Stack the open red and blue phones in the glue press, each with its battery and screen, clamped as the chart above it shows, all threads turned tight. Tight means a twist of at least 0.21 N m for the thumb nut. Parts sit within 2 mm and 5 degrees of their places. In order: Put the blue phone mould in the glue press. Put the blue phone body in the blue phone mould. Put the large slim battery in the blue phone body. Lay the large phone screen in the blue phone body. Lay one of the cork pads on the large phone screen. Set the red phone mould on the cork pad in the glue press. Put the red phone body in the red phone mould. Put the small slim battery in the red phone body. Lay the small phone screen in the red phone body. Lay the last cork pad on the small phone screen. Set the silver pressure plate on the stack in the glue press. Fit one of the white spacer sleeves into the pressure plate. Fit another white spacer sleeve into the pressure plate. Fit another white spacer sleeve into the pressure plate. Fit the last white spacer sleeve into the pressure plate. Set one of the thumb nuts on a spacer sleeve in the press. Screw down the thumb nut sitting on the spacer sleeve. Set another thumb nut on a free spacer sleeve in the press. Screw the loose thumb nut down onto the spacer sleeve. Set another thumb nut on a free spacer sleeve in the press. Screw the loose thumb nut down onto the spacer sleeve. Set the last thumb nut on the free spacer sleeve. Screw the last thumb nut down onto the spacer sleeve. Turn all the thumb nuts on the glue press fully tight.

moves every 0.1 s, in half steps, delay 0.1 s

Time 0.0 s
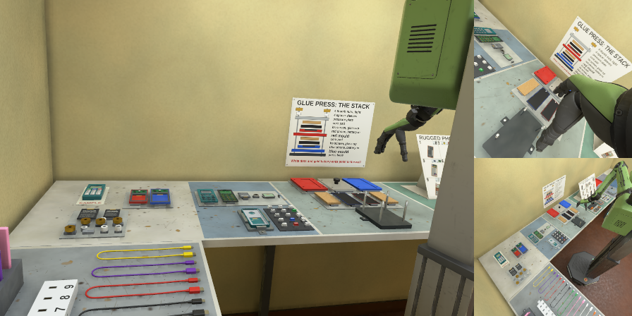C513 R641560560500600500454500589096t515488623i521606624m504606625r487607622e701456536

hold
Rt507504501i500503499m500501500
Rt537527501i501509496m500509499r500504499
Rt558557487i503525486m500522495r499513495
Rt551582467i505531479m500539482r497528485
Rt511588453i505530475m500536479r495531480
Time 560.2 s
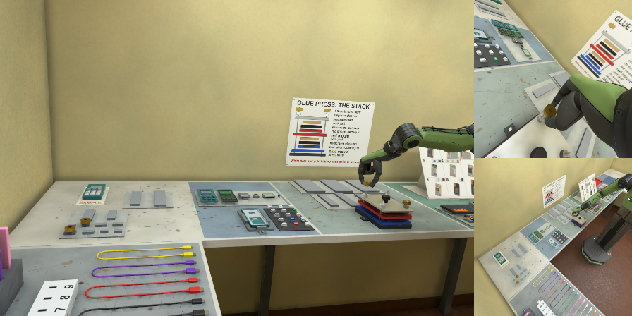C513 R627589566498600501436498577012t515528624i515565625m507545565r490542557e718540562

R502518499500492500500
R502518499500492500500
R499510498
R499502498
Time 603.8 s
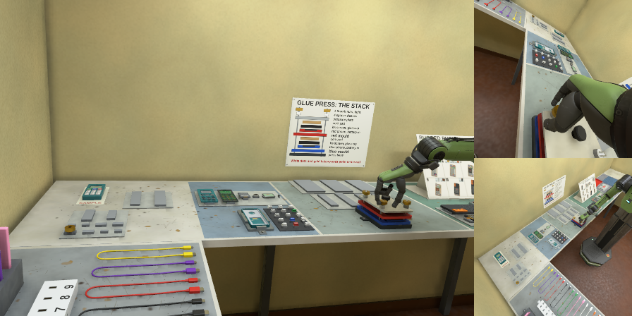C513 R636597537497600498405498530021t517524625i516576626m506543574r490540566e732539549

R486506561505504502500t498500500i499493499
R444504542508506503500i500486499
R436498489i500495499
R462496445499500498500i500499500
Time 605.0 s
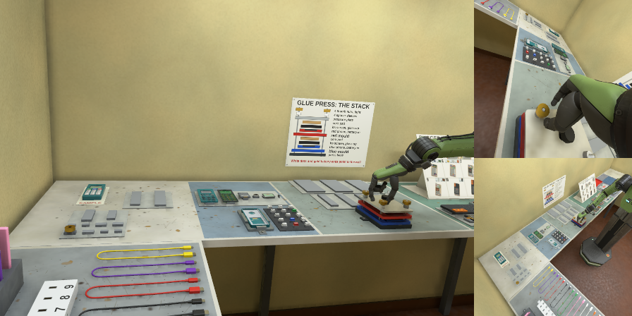C513 R629598544497600502406496533020t510521624i515569625m506543574r490540566e726541551

R514496439492496497500
R556496460493496499500t513510500i499501500
R562502512
R535500554501502502500t501502500
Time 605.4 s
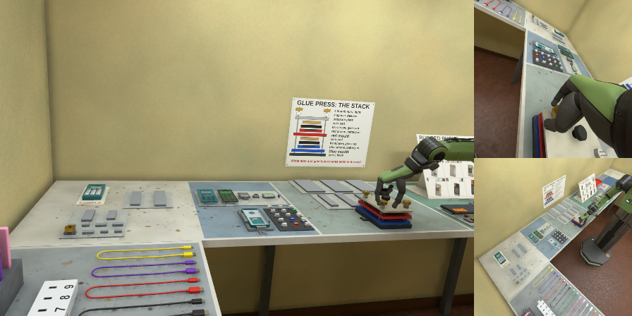C513 R636597537497600498405498530021t516524624i516576626m506543574r490540566e732539549

R486504563507506501500t499500500i499493499
R444502542508506503500i500487499
R435498487503502503500i501495500
R462498445497498499500i500499500
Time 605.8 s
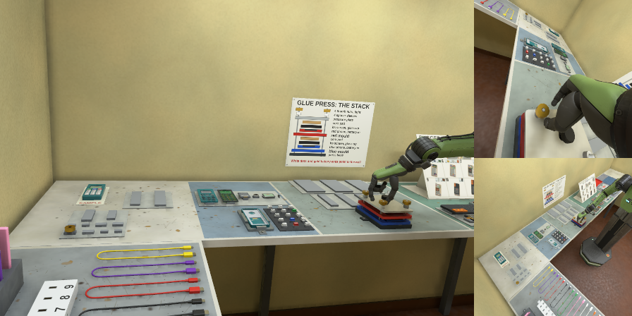C513 R629598544497600502406496532020t509522624i515569625m506543574r490540566e726541551

R514496439494496496500i500501500
R555496462492496497500t514509501
R562502512t506507500
R537502554501502502500t501502500
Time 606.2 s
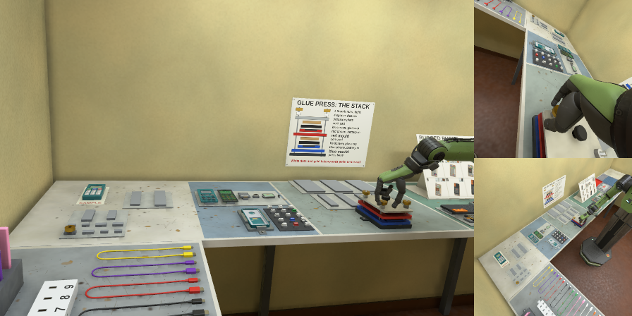C513 R636597537498600498405498530021t516524624i516576626m506543574r490540566e732539549

R486504563507504501500t499500500i499493499
R443502543508506503500i499487499
R435498487503504503500t499499500
R462498445497500499500i500499500
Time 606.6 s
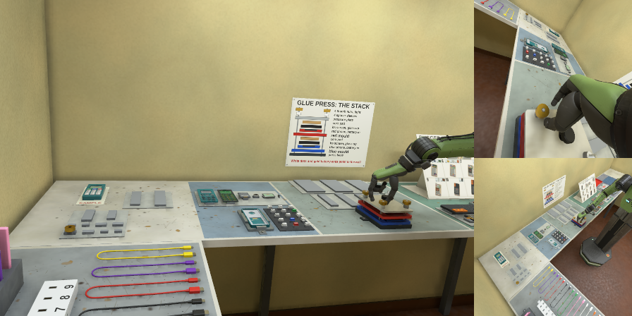C513 R629598544497600502406496533020t509522624i515569625m506543574r490540566e726541551

R514496439494496496500t506502500i500501500
R550496460492496497500t514509501
R536500502497498499500t507507500
R498500534503502503500t501502500
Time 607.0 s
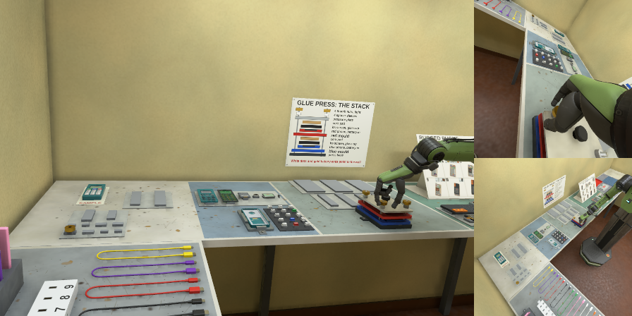C513 R634597536498600499405498530019t516524625i515571625m506543574r490540566e731541547

R486502533t499500500
hold
hold
R500498500
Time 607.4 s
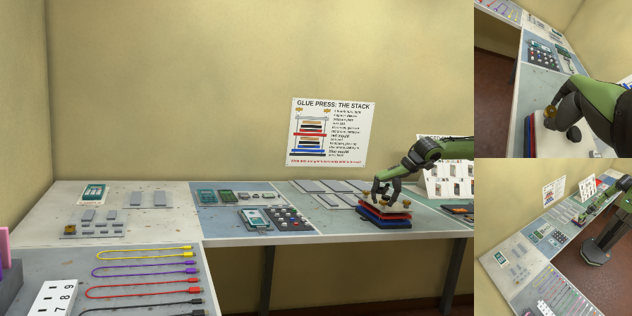C513 R633598540498600500405498531018t515524625i515570625m506543574r490540566e729540550

hold
hold
R524502509
R541500519497498499500
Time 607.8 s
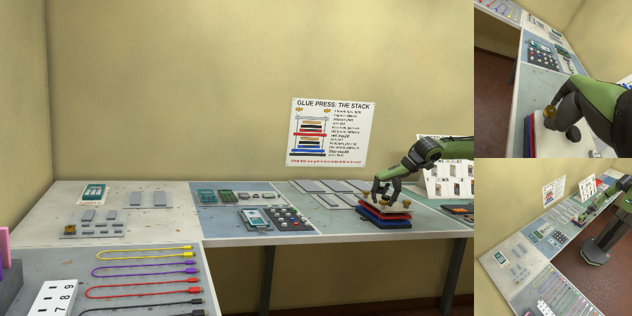C513 R634598541498600500405498531018t515524625i515570625m506543574r490540566e730538552

R501500526503500501500
R444500523506504504500
R433500486
R458498451497498499500
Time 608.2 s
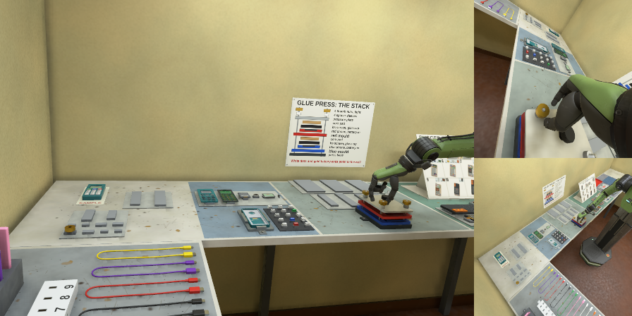C513 R629598544497600503406496533022t509521624i515570625m506543574r490540566e726541551

R503496462496498500500
R531494491t516509501
R527498506t513512499
R511502506500500500500
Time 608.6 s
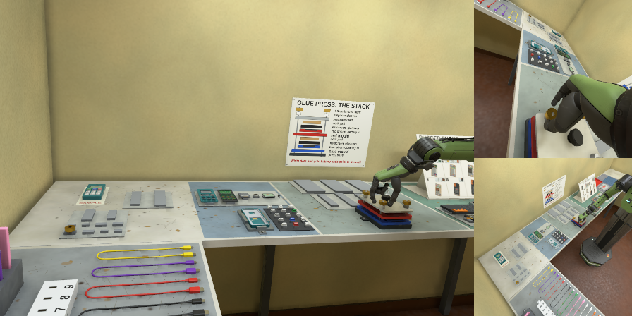C513 R632598540497600500405497531018t516524625i515570625m506543574r490540566e729540550

Rt500501500
R502498499500500500500t497499500
Rt496499500
R500500500
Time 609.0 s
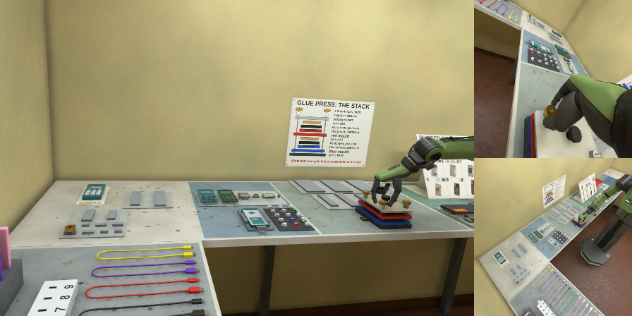C513 R633598540497600500405497531018t516524624i515570625m506543574r490540566e729540550

R498498501t499499500
R498484501500502500500
R500468500500506500500
R502462499500506500500
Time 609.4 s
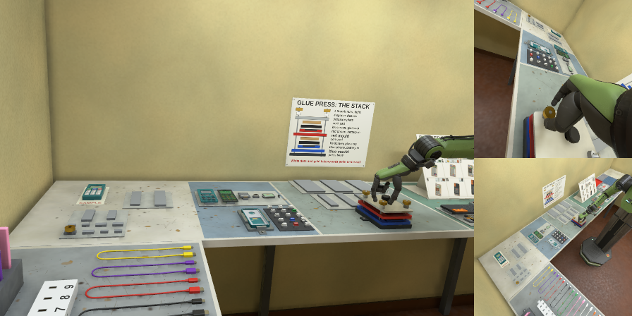C513 R632594541497600500406497533019t515524624i515570625m506543574r490540566e729539552

R500466500500506500500
R500480500
hold
hold
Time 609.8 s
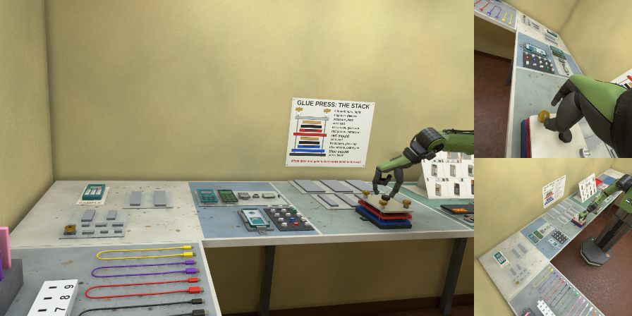C513 R633590541497600500407497536019t515524624i515570625m506543574r490540566e728538554

hold
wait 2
B504500501
B510500502
B518500504
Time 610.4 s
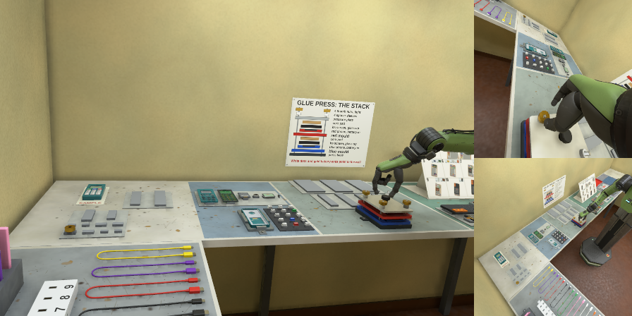C513 R631590541497600500407497535019t515524624i515570625m506543574r490540566e726538554

B525500507
B533500509
B539500510
B545501511
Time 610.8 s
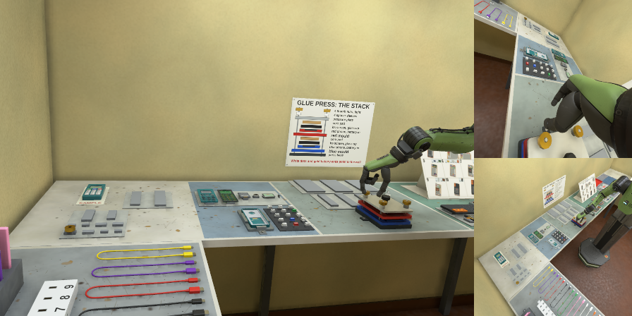C513 R616590539497600500406497533019t515524624i515570625m506543574r490540566e711538555

B551501512
B557501512
B561501512
B564501514
